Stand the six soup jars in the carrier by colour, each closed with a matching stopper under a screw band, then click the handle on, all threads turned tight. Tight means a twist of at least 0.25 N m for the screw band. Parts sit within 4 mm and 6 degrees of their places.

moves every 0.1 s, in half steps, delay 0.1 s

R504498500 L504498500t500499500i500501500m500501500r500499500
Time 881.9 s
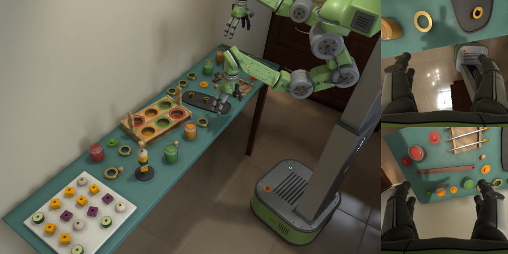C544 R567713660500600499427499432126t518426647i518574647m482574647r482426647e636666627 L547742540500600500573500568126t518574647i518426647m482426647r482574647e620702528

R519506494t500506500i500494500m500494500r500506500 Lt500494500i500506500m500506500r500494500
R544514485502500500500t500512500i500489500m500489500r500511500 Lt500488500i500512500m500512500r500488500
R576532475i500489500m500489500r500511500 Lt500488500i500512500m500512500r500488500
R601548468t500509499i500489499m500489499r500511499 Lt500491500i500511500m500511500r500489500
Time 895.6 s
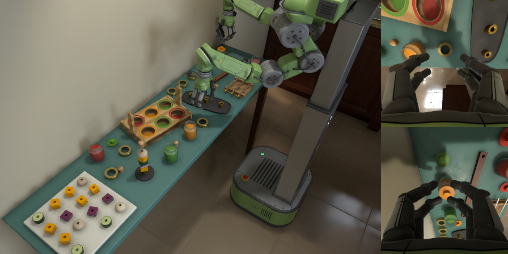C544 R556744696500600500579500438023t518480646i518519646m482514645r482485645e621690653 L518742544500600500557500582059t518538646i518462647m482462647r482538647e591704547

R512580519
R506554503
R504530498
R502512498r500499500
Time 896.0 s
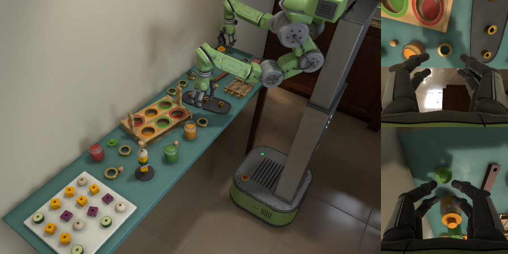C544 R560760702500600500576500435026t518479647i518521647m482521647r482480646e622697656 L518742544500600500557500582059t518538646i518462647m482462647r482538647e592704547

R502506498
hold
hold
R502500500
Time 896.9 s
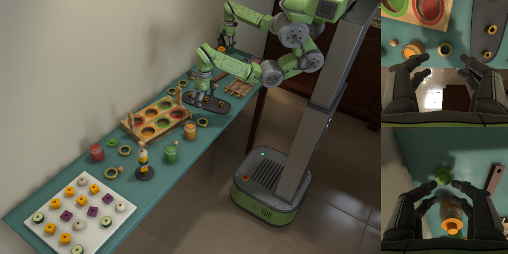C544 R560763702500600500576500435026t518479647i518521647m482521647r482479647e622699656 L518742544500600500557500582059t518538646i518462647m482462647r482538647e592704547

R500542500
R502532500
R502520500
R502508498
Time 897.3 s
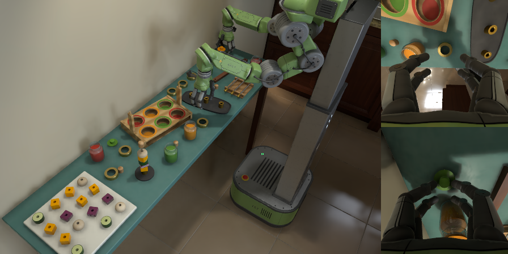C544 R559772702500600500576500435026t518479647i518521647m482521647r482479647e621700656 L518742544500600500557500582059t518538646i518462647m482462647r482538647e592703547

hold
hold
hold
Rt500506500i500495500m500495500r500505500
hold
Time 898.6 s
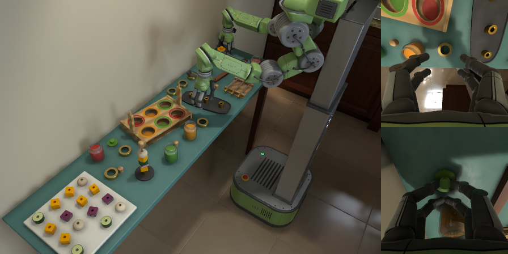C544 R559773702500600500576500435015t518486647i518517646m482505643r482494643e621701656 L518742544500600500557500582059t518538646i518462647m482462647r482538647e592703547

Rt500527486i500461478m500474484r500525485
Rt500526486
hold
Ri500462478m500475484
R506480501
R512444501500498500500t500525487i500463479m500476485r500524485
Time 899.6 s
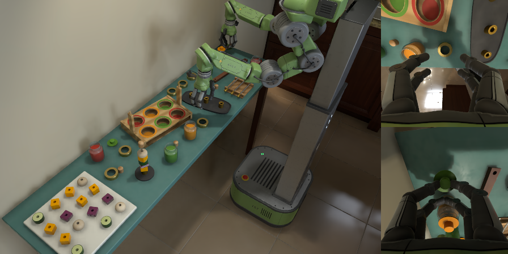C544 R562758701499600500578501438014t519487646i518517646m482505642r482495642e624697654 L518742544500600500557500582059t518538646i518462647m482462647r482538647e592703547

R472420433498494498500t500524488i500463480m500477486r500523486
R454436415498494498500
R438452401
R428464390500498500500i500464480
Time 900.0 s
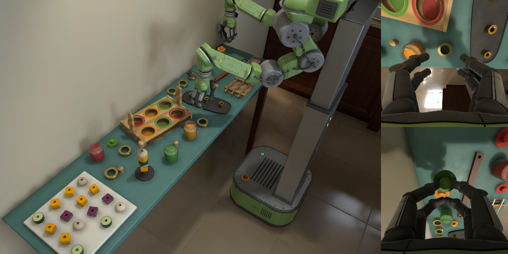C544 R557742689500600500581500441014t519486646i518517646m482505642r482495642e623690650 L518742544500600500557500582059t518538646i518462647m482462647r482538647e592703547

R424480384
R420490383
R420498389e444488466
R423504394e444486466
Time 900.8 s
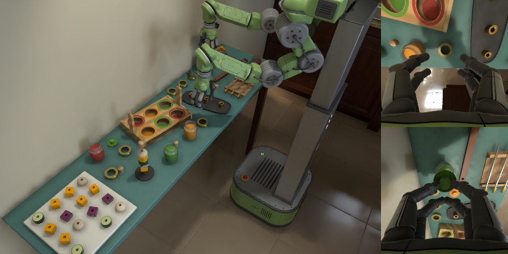C544 R526739646501600501581499442014t519486646i518517646m482505642r482495642e602685636 L518742544500600500557500582059t518538646i518462647m482462647r482538647e592704547

R498514496t500524488i500464480
R504510504
hold
hold
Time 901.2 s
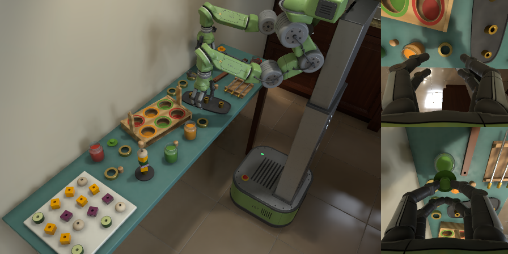C544 R524742643501600500581500441014t519486646i518517646m482505642r482495642e600686635 L518742544500600500557500582059t518538646i518462647m482462647r482538647e592704547

hold
R512510513
R521522524500500502500
R523528527
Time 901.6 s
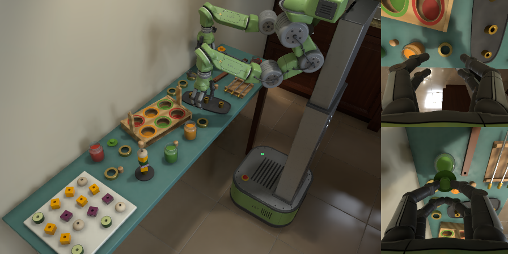C544 R524743644500600500581500441014t519486646i518517646m482505642r482495642e601687635 L518742544500600500557500582059t518538646i518462647m482462647r482538647e592704547

R521528522
R512530515
R507532505
R502526500
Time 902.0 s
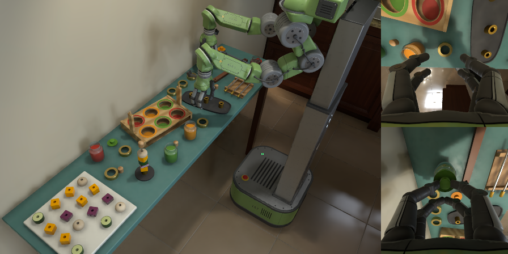C544 R528749648499600500581500441014t519486646i518517646m482505642r482495642e604692637 L518742544500600500557500582059t518538646i518462647m482462647r482538647e592704547

R502518498
R504522498
R508532499
R510546499
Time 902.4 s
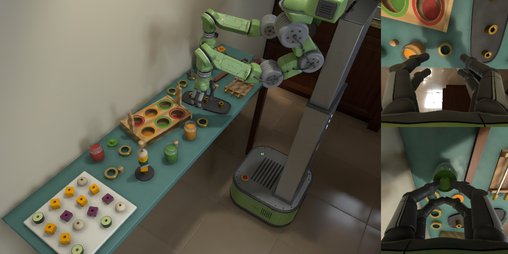C544 R527753648499600500581501441014t519486646i518517646m482505642r482495642e604694636 L518742544500600500557500582059t518538646i518462647m482462647r482538647e592704547

R512552501t500525487m500477486r500523486
R512554501t500526487i500463481m500476485r500524485
R512554501t500528485i500461478m500473482r500527482
Rt500531483i500457475m500469479r500531479
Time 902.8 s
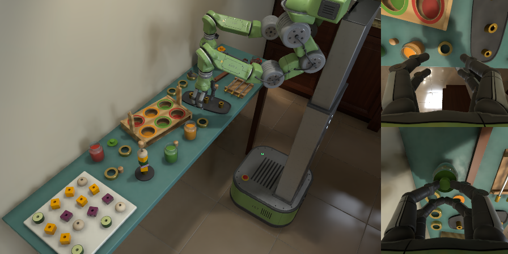C544 R527754648497600502581503441014t519486645i518516644m482505642r482495642e604695636 L519742544500600500557500582059t518538646i518462647m482462647r482538647e591704547

Rt500532482i500456474m500468477r500532478
R512548501t500525487i500465482m500475483r500525484 L495500509500504500500
R508526501t500509497i500487496m500491496r500509496 L495502529500524500500
R506502501t500499500i500500501m500501500r500499500 L494506555500550498500
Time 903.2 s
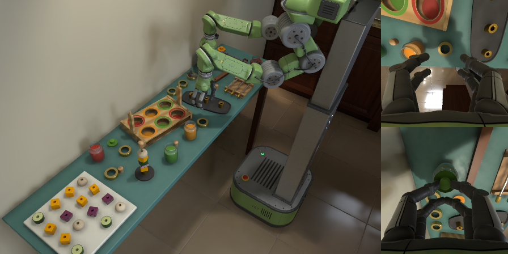C544 R527754648498600503581503441014t519486645i518516644m482505642r482495642e604695636 L519742544500600500558500581059t518538646i518462647m482462647r482538647e591704547

R504496502t500499500i500501500m500501500r500499500 L492514586498578498500
R504492504t500499500i500501500m500501500r500498500 L492520606500598500500e486508516
R517470506t500498500i500501500m500502500r500498500 L491524612502610500500e478506519
R532448514t500497500i500502500m500503500r500497500e510492503 L489524610502612500500e473500523
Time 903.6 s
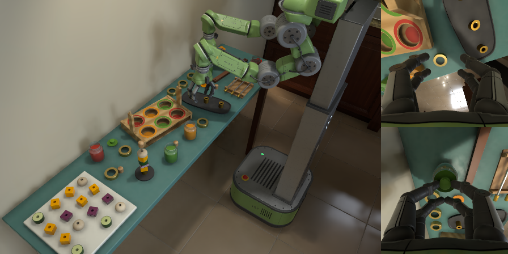C544 R527754648500600501581500441019t518484646i518519645m482507643r482493643e604694636 L517745559501600499590500544059t518538646i518462647m482462647r482538647e590706550

R562440533t500497500m500503500r500497500 L483528609502612502500e463510529
R589446554m500509502r500492502e568488514 L477530608502612502500e454522536
R607460570t500498501i500501501m500510503r500491503e581482517 L471530608502612500500
R610472578i500500501m500510503r500491503e578494515 L467530609502612500500e463514529
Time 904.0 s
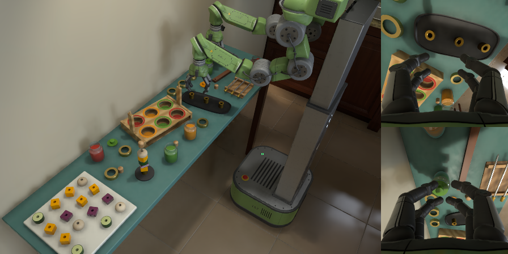C544 R538743654499600500581501441024t518481646i518521645m482511643r482489643e614693638 L513751581501600499594499466059t518538646i518462647m482462647r482538647e582707555

R610486582500500496500t500498501i500500501r500494502 L462532607502612502500
R607490584t500499500r500496501 L456530604502612502500
R605496584 L452532600502612500500
R603500588m500501500e531496506 L449532597502608500500e433512562
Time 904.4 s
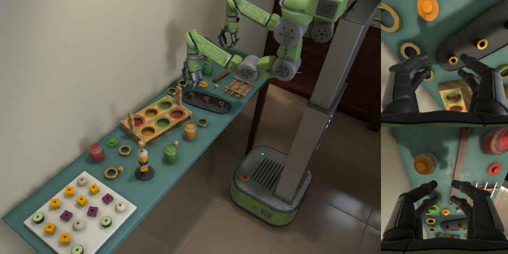C544 R560739671498600500581501441026t518479647i518521646m482520646r482480646e630692641 L505758603501600499542499409059t518538646i518462647m482462647r482538647e570709566

R600504593m500501500 L455528580502592502500e444506555
R598508595 L463520561502570502500
R594508598 L476514537502546502500
R592510600 L486506522502526502500
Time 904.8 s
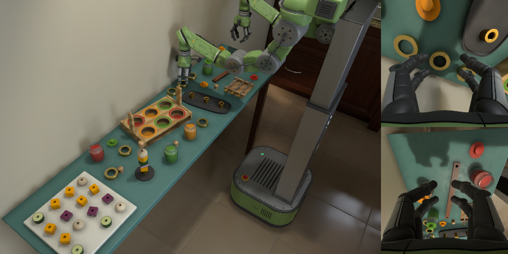C544 R579740689499600499581501441026t518479647i518521646m482521646r482479646e640694643 L496764620501600499478499402059t518538646i518462647m482462647r482538647e559708577

R587512602 L495504507502512502500
R581514601 L496502502
R564514585502500498500
R548514563
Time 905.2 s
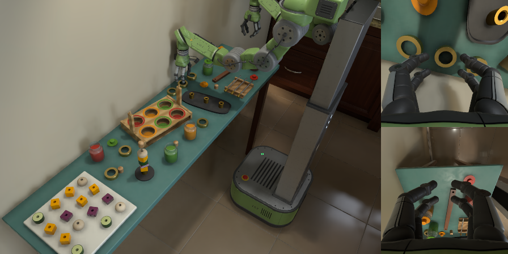C544 R596742710499600499581501441026t518479647i518521646m482521646r482479646e643694649 L494765623501600499466500406059t518538646i518462647m482462647r482538647e557707579

R526508535
hold
hold
Re493530509
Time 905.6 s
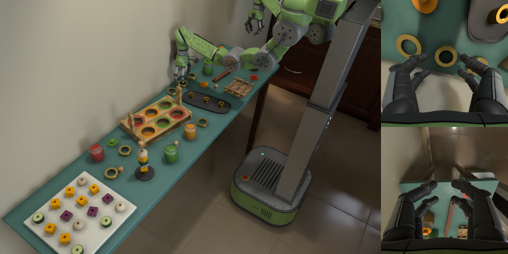C544 R602744719499600499581500441026t518479647i518521646m482521646r482479646e643694654 L493765624501600500466500406059t518538646i518462647m482462647r482538647e557707579

hold
hold
hold
hold
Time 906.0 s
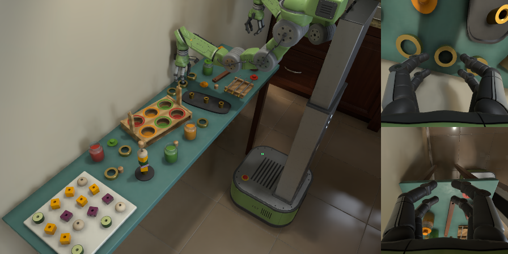C544 R602744719500600500581500441026t518479647i518521646m482521646r482479646e643695654 L493765623500600500466500406059t518538646i518462647m482462647r482538647e556707579

hold
R502500496 L502498496
hold
hold
R500498498
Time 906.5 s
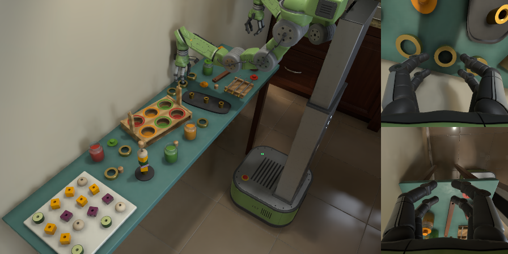C544 R602744719500600500581500441026t518479647i518521646m482521646r482479646e643695654 L493765623500600500466500406059t518538646i518462647m482462647r482538647e557707579

hold
Re495522507 L502508496e498496502
L505520491
L507534491500500502500
L505540493
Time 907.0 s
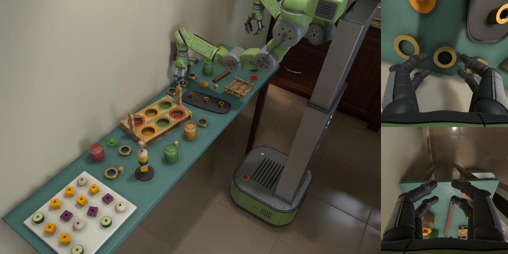C544 R602744719500600500581500441026t518479647i518521646m482521646r482479646e642698654 L494767623501600499466500406059t518538646i518462647m482462647r482538647e557708579

R502498498 L502538496
L500526498
L502514500
hold
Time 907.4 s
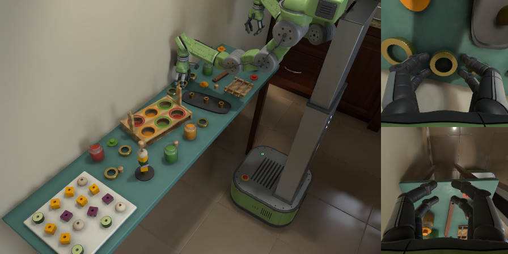C544 R602744719500600500581500441026t518479647i518521646m482521646r482479646e642698654 L494774622500600500466500406059t518538646i518462647m482462647r482538647e558710578

hold
hold
Lt500497500i500503500m500503500r500497500
Lt500492500i500508500m500508500r500492500
Lt500488500i500512500m500512500r500488500
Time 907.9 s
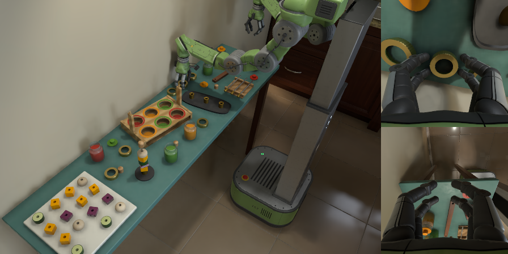C544 R602744719499600500581500441026t518479647i518521646m482521646r482479646e642698654 L494775622500600500466500406059t518537646i518463647m482463647r482537647e558710578

Lt500492500i500508500m500508500r500492500
Lt500492498i500513497m500513497r500487497
Lt500479492i500531488m500532488r500469488
Lt500467485i500547476m500547476r500454476
Lt500466484i500548474m500548474r500452474
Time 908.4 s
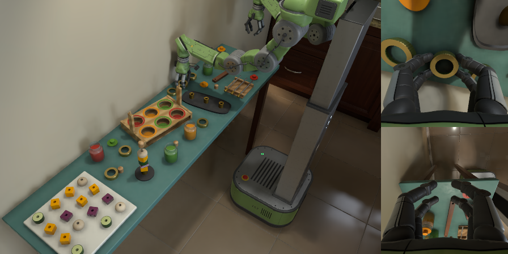C544 R602744719500600500581500441026t518479647i518521646m482521646r482479646e642698654 L494775622500600500466500406041t519528646i518471646m482471646r482529646e558710578

Lt499468485i500546475
Lt499469486
Lt498471487m500548474r500453475
Li500545476
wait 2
L502494498
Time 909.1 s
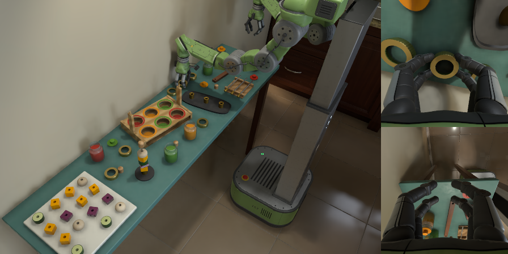C544 R602744719500600500581500441026t518479647i518521646m482521646r482479646e642698654 L494775622500600500466500406036t520525645i518473645m482471646r482529646e558710578

L504472500500498500500
L508444503500494500500
L524416513502480500500e509486505
L541402523502462500500e513484511
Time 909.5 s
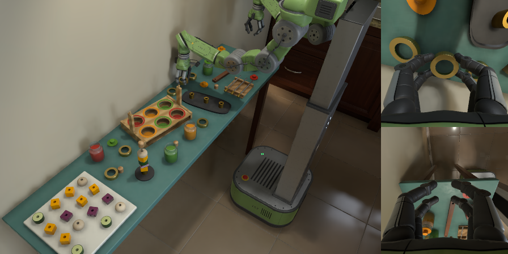C544 R602744719500600500581500441026t518479647i518521646m482521646r482479646e642698654 L495768623499600500469500405036t520525645i518473645m482471646r482529646e558709578

L561404537500442500500
L574418550500426498500
L586438560500414498500
L589450568500406498500i501544477m501547475r501453475
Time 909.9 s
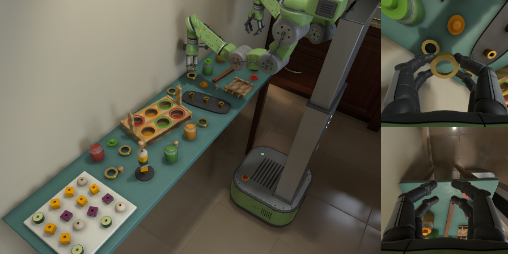C544 R602744718500600500581500441026t518479647i518521646m482521646r482479646e642697654 L508750631499600501512501401035t520525645i518474645m482471646r482529646e564705580

L589464574500402498500
L588472578502400498500
L586482582502400498500i501544477m501547475r501453475
L583486585502398498500i501544477m501547475r501453475
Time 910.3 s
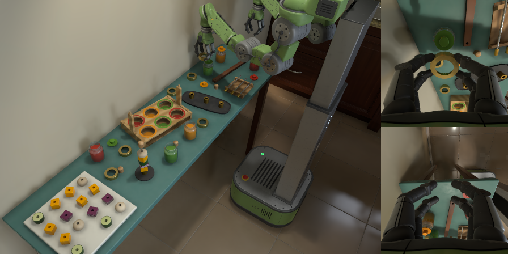C544 R602744719500600500581500441026t518479647i518521646m482521646r482479646e642697654 L525743647499600500572501431035t520525645i518474645m482471646r482529646e571697586

L577492588502398498500i501544477m501547475r501453475e520466552
L573498592502398500500t498472488i501544477m501547475r501453475e517470558
L570504594502398500500i502544477m502547475r502453475
L564506595502402500500i502544477m502547475r502453475
